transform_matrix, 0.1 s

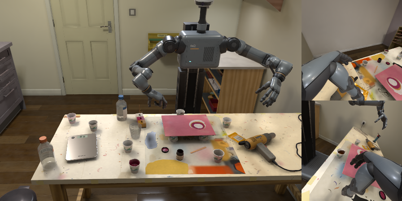R 383 -331 908, -17 2 -99, 15 99 0, 74, tips 17 2 124, 28 93 125, 6 92 125, -13 40 66. L 558 245 1054, -10 -61 -79, -99 16 0, 96, tips 17 13 122, 29 -106 123, 6 -107 125, -18 -107 121. Base. Camera 1731 -465 1683, -88 6 -48, 6 100 1
right matrix: -0.975 0.150 -0.166 0.383 0.148 0.989 0.025 -0.331 0.168 0.000 -0.986 0.908; gripper: 0.074; thumb: 0.017 0.002 0.124; index: 0.028 0.093 0.125; middle: 0.006 0.092 0.125; ring: -0.013 0.040 0.066
left matrix: -0.123 -0.987 -0.103 0.558 -0.777 0.160 -0.608 0.245 0.617 0.005 -0.787 1.054; gripper: 0.096; thumb: 0.017 0.013 0.122; index: 0.029 -0.106 0.123; middle: 0.006 -0.107 0.125; ring: -0.018 -0.107 0.121
base: 0.000 0.000 0.000

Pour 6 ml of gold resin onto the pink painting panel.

right matrix: -0.974 0.010 -0.225 0.373 0.012 1.000 -0.010 -0.292 0.224 -0.012 -0.974 0.903; gripper: 0.070; thumb: 0.017 0.005 0.124; index: 0.028 0.092 0.125; middle: 0.006 0.090 0.125; ring: -0.013 0.040 0.067
left matrix: -0.123 -0.987 -0.103 0.558 -0.777 0.160 -0.609 0.245 0.617 0.005 -0.787 1.054
